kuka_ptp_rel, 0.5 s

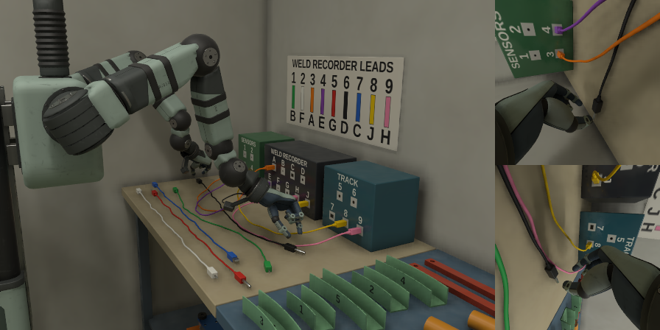R joints 120 -11 11 111 43 29 -2, 530 -247 47, 13 -63 -76, 98 18 2, 13, tips 12 21 104, 13 57 105, 5 37 62, -8 34 55. L joints 116 33 24 103 49 40 -38, 531 399 41, 1 65 -76, -100 1 1, 13, tips 13 -21 105, 13 -58 105, 6 -36 62, -9 -34 55. Torso joints 765. Base. Camera -24 -1123 466, 43 87 -24, 90 -44 0

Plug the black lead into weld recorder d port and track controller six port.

R: PTP_REL {A1 -2.94, A2 2.00, A3 -6.08, A4 7.42, A5 -9.62, A6 24.50, A7 -6.09}
R: GRIP(13.8)
L: PTP_REL {A1 -3.96, A2 -1.26, A3 -0.11, A4 -2.53, A5 -1.23, A6 1.61, A7 1.35}
L: GRIP(13.4)
